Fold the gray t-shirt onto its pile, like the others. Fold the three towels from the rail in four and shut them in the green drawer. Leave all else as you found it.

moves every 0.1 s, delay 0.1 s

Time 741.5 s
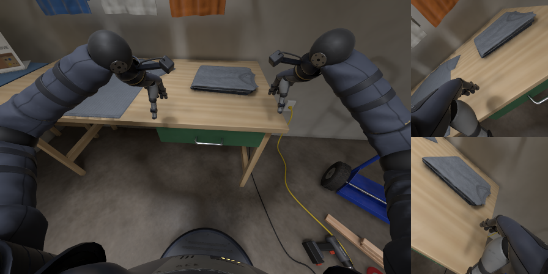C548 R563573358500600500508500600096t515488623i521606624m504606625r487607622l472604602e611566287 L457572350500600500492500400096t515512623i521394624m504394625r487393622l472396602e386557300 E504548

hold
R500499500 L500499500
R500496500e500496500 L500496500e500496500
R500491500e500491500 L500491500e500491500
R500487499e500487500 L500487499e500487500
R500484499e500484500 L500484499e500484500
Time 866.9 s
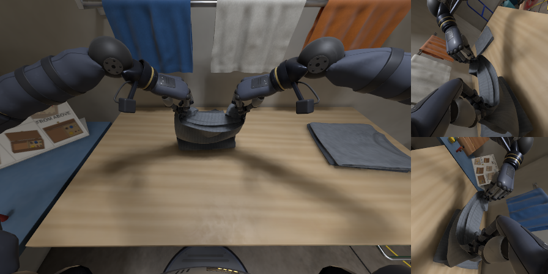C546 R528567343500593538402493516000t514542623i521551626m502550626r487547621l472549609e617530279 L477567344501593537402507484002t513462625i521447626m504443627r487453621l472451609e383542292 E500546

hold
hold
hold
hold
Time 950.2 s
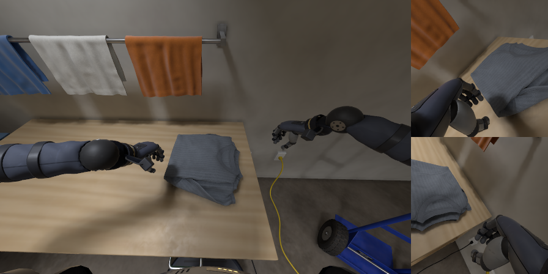C546 R575608341500600501452500588023t515528624i521566625m504566625r488568621l473570609e633556255 L453612321506600502470503405034t515478624i521429625m504429625r488428621l473426609e367546271 E500546

R505505484 L538503498501503501500e531496542
R505506483 L538504498501503501500e531500539
R504506482 L538505498501504501500e535501537
R503506482499500500500 L538505498501504501500e535502534
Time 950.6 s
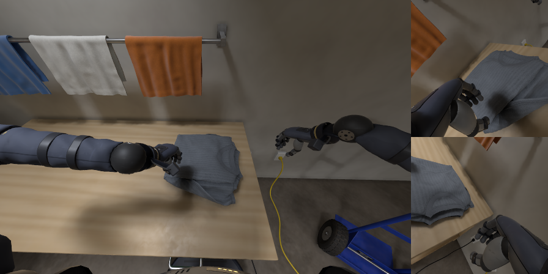C546 R577610334500600501452500588026t515526624i521567625m504568625r488568621l473570609e634555247 L469614320504600503465504406034t515478624i521429625m504429625r488428621l473426609e380545290 E500546

R502507482 L537505499501504500500e537502530
R502508481 L536505499501504500500
R501507481 L535505499501504501500
R501507481 L534507498501503501500
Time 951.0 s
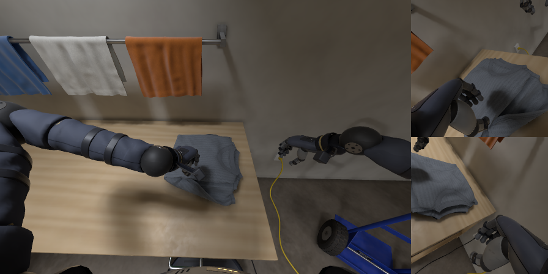C546 R579613326500600500452500588026t515526624i521567625m504568625r488568621l473570609e635555240 L486617319504600504459505409034t515478624i521429625m504429625r488428621l473426609e396546303 E500546

R500507481 L533507499501503500500
R499509481500499501500 L532508500e533505515
R499511481500498500500e500499485 L530510500500501500500
R499512480500497500500e500501485 L529514500
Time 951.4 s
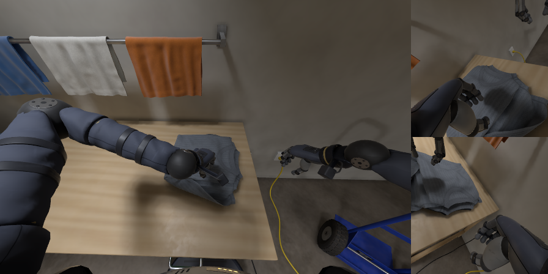C546 R579617318500600500452500588026t515526624i521567625m504568625r488568621l473570609e636554233 L500620319503600504455505411034t515478624i521429625m504429625r488428621l473426609e412549311 E500546

R497514479500497500500 L527516501
R497514480500498500500 L525517502
R496515480499498500500 L523519501
R496515481499497500500 L521519501e525514503
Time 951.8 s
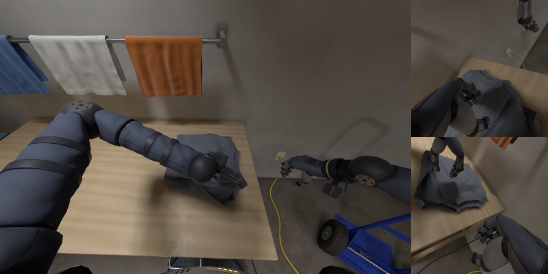C546 R578622309500600500449500586026t515526624i521567625m504568625r488568621l473570609e635552226 L512626319502600504455505411034t515478624i521429625m504429625r488428621l473426609e425554315 E500546

R497515482500498500500 L519518502e522511502
R497514484500498500500 L518517502
R497512486500498500500 L515515502
R498507491 L509509501
